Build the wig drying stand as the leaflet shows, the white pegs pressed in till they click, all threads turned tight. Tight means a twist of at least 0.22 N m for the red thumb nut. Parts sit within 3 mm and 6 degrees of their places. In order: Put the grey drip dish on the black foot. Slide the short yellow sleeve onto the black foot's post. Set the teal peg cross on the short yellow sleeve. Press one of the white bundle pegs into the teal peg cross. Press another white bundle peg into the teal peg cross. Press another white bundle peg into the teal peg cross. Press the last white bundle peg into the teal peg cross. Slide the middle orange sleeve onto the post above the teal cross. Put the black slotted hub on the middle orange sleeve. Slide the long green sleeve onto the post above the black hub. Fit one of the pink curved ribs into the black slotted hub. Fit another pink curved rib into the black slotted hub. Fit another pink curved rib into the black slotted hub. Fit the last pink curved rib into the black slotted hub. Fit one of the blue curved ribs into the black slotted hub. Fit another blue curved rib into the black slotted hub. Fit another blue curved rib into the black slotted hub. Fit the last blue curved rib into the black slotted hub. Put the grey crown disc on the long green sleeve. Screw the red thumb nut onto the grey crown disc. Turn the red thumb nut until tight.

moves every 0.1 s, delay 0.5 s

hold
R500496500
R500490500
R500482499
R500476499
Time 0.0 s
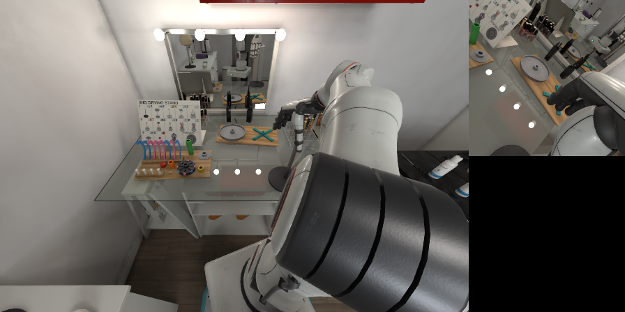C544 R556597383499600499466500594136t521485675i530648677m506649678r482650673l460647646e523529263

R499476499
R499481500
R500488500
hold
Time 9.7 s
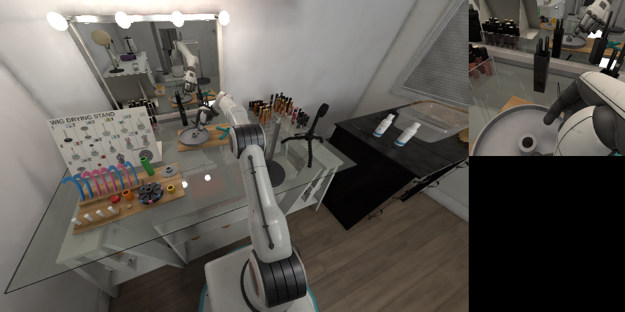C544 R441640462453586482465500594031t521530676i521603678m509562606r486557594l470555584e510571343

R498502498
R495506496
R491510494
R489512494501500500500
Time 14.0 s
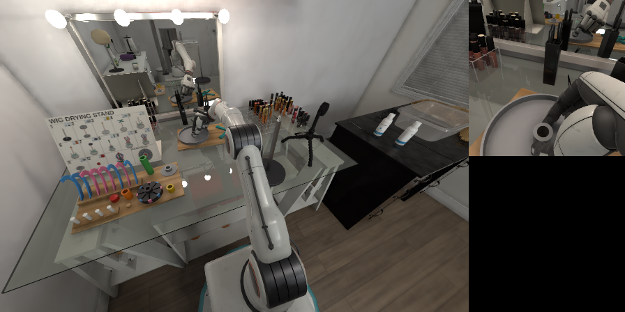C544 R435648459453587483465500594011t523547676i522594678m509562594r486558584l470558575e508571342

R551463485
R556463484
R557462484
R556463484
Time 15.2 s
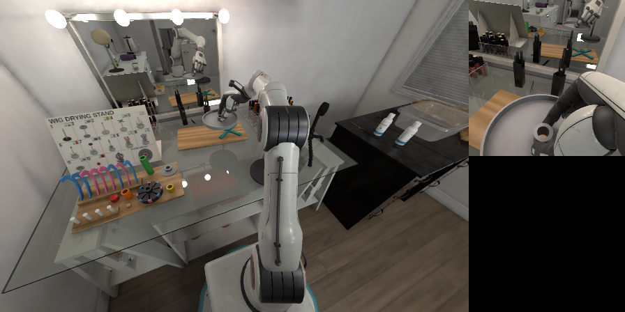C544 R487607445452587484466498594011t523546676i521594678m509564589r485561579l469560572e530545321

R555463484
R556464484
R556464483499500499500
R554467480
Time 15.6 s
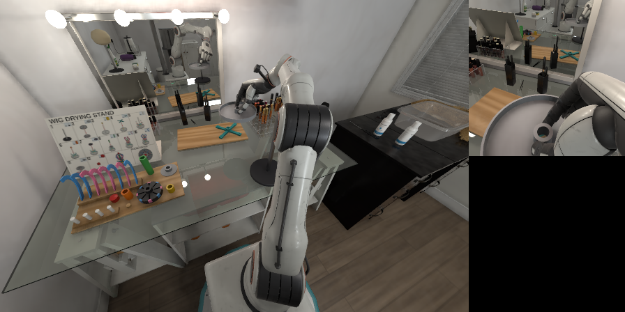C544 R512591438452587484466498594011t523546676i521594678m509564589r485561579l469560572e538543317

R552472474
R551480466
R548489459
R544494456498499500500
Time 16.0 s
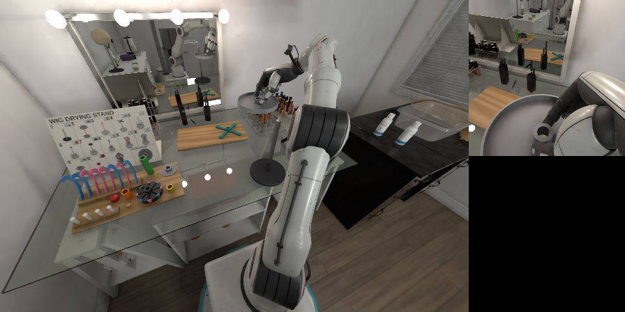C544 R536575432453587484466498594011t523546676i521594678m509564589r485561579l469560572e547546318

R537497458
R528499466
R519499476
R510500487
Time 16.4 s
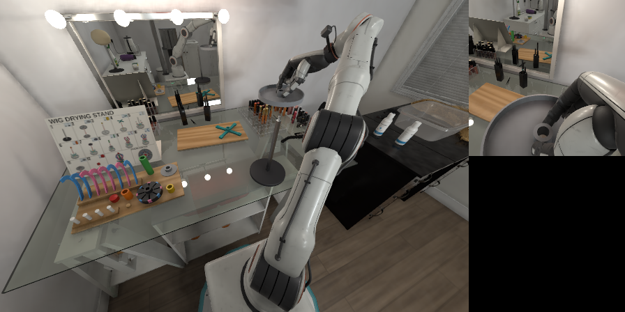C544 R559565420453587485466498594011t523546676i521594678m509564589r485561579l469560572e555547315

R503500494
hold
hold
hold
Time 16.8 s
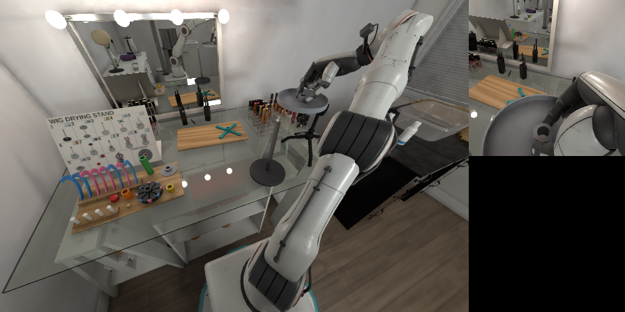C544 R574564404453587484466499594011t523546676i521594678m509564589r485561579l469560572e558544308

hold
hold
R498499499
hold
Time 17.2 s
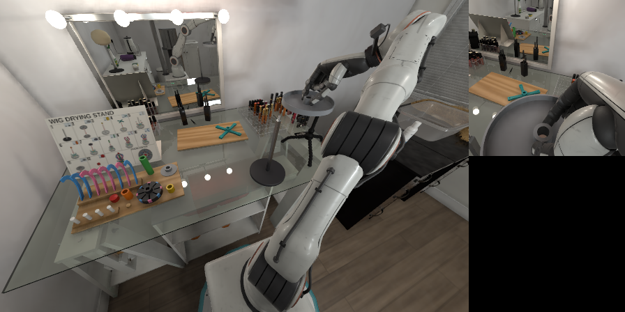C544 R576564402453587483466500594011t523546676i521594678m509564589r485561579l469560572e559544308

hold
hold
R495498496
R489498492
R481497487501500500500
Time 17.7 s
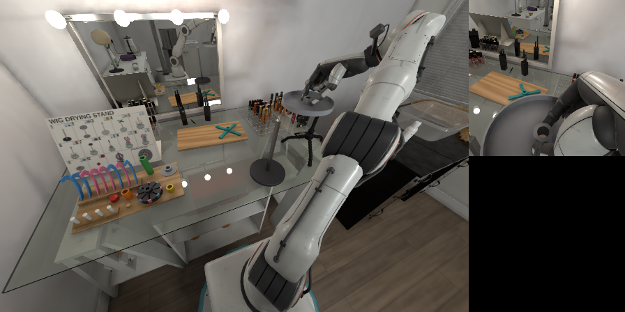C544 R576564402453587483465500594011t523546676i521594678m509564589r485561579l469560572e559544308

R474497483
R468497479
R464497476
R463497475501500500500
R464496476
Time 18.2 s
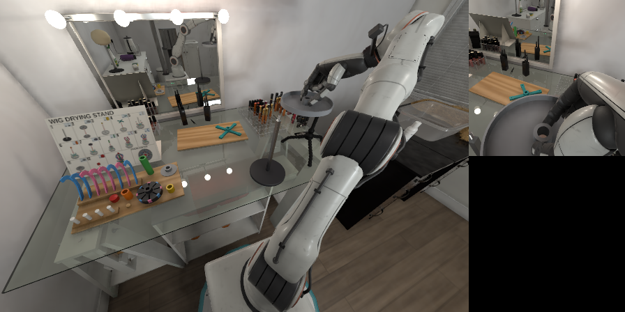C544 R573564400453586483465500594011t523546676i521594678m509564589r485561579l469560572e554540303

R470497480
R477498485
R485501490
R492503495
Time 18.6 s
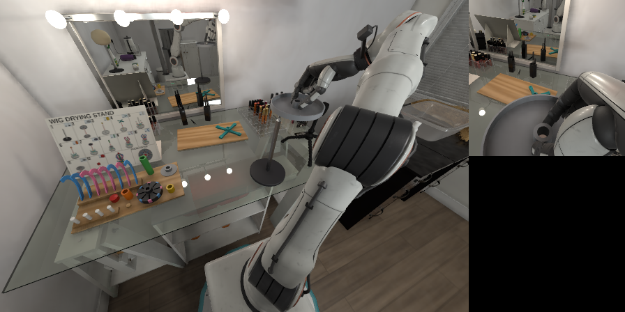C544 R558564391453587484466499594011t523546676i521594678m509564589r485561579l469560572e541532289

R497506498
R500508499
R500510500
R500512500
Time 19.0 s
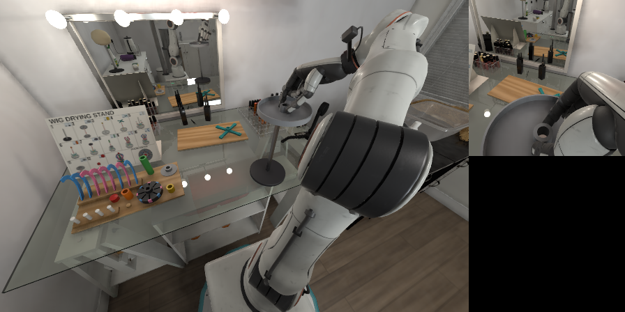C544 R546563383453587484466498594011t523546676i521594678m509564589r485561579l469560572e534529279

R500513499
R500513499
R500516500
R500523500500500500500
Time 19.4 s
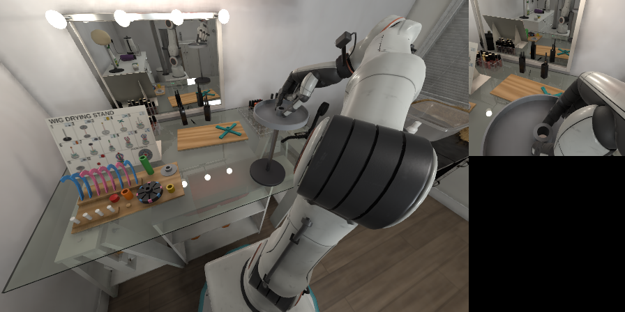C544 R545567382453587484466499594011t523546676i521594678m509564589r485561579l469560572e533529278

R500530499
R501536499
R500541500
R500543500
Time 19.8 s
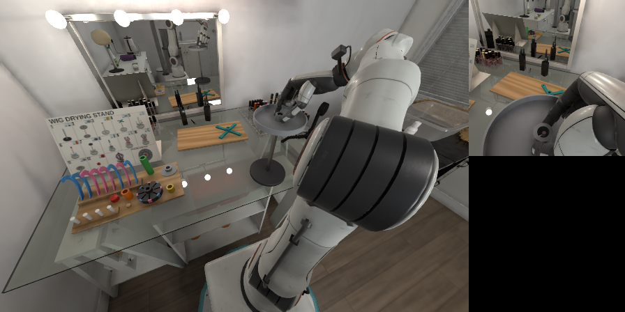C544 R545573382453587484465498594011t523547676i521594678m509564589r485561579l469560572e532529278

R500543500
R500542500
R500543500
R501542500
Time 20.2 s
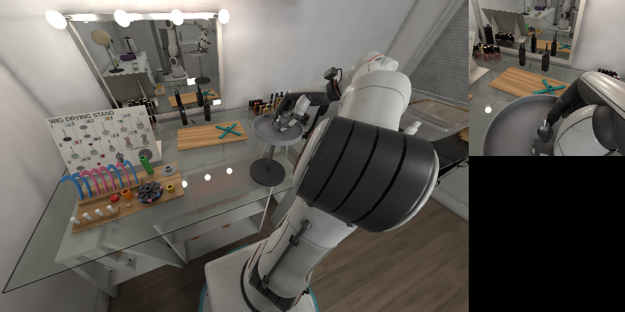C544 R545587382452586484465498594011t523546676i521594678m509564589r485561579l469560572e533529278

R501542499
R500543499
R500543500
R500541500
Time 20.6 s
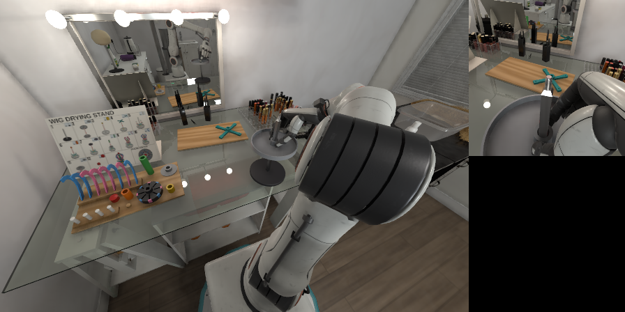C544 R545607382452586484465499594011t523546676i521594678m509564589r485561579l469560572e535530281

R500537500501500500500
R500531500
R500522500
R500514500
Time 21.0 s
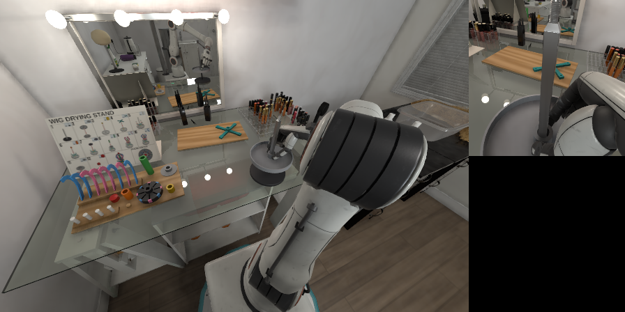C544 R545626382452586484466499594011t523546676i521594678m509564589r485561579l469560572e538531286

R500508500
R500504500
hold
hold
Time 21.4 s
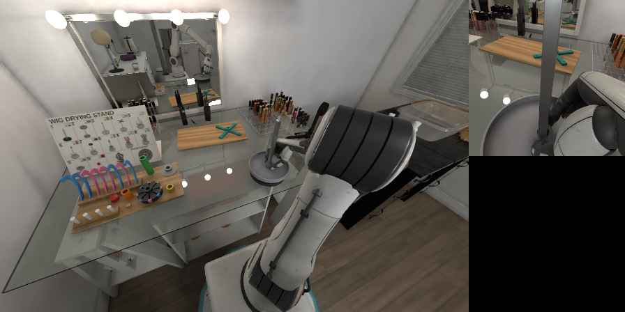C544 R545642382452586484465498594011t523546676i521594678m509564589r485561579l469560572e543533292

hold
R500499500t501515496i503484496
Rt501500500i500499500
Rt500499500i500501500
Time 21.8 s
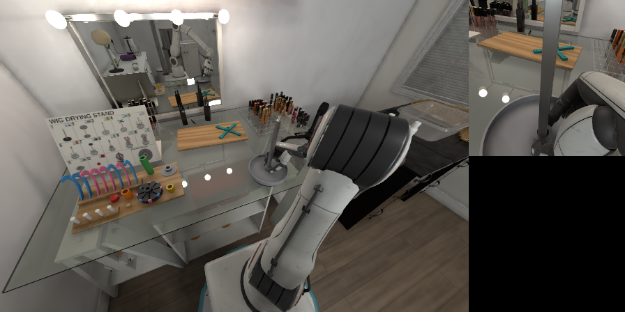C544 R545645382452586484465498594011t523546676i521594678m509564589r485561579l469560572e543533293

Rt500499500i500502500
Rt499499500i500502500
Rt500498500i500502500
Rt499488500i500507500m500499506r500500504l501498505
Rt498486499i500506500m500499508r500498505l500498504
Ri500503499m500501510r500497510l501497508
Rt497493500i500499500m500500509l500499505
R501499500m500500503r500500505l500501504
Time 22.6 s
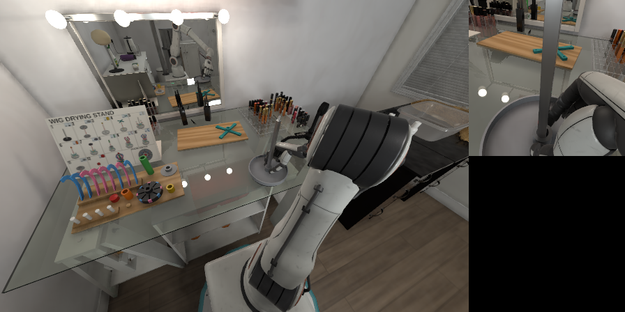C544 R545645383452586484466498594016t524543677i521597678m509564589r485561579l469560572e543533293

R505496501t498498500m499500503r500500503l501500502
R511491503m499500503r500500503l501500502
R517486505t500503500
R522482500t501504500r500499502l500500502
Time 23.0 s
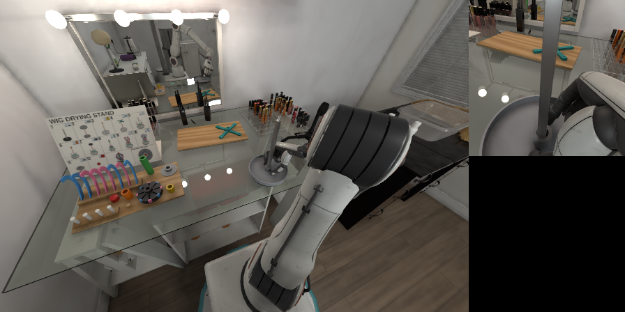C544 R545645383452586484466498594032t522530676i521602678m509563598r486558587l469557579e543533293

R523480489m500500502l500499502
R522479474
R519479458l501499501
R511481449499499500500m500500501
